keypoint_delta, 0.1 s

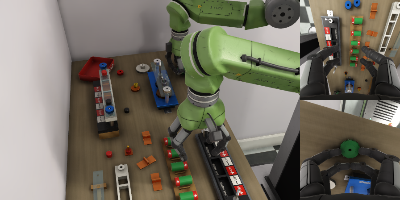R 88 677 936, 0 100 -1, 42 -1 -91, 37, tips 18 -26 132, 18 27 132, -18 8 125, -18 -7 125. L 91 533 442, 1 100 0, -98 1 -18, 56, tips 18 36 147, 18 -36 147, -18 -36 147, -18 36 147. Base. Camera 683, -2 66 75, 100 3 0

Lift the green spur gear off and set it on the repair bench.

R502509499505500487493500514t501513494i501479491m500500500r500501500 L501500500496500498505499500t500501500i500499500m500499500r500501500 B500500500
